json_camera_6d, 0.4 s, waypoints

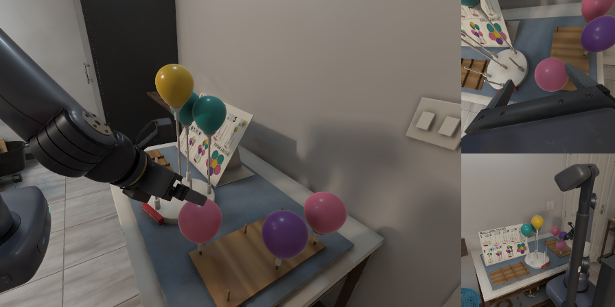R -106 75 463, 40 40 83, 81 27 -52, 108. Base. Camera 1340, 5 -89 -45
{"arm": {"position": [-0.106, 0.075, 0.463], "rotation": [0.434, -0.876, 0.212, 0.807, 0.273, -0.523], "gripper": 0.108}, "base": [0.000, 0.000, 0.000]}

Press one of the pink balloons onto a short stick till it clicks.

{"arm": {"position": [-0.104, 0.105, 0.439], "rotation": [0.543, -0.807, 0.234, 0.745, 0.333, -0.578], "gripper": 0.110}, "base": [0.000, 0.000, 0.000]}
